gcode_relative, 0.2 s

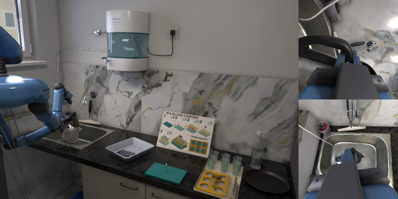R 666 9 288, 66 7 -75, 11 -99 0, 0. L 675 62 118, 99 12 0, 4 -34 94, 23. Base. Camera -991 -1300 810, 92 32 -23, 33 -94 2

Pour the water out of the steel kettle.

T1 G91 G1 X0.0 Y0.0 Z0.0 A0.0 B0.0 C0.0 S0.4
T2 G91 G1 X-1.6 Y18.0 Z-0.8 A7.3 B0.8 C0.0 S0.0
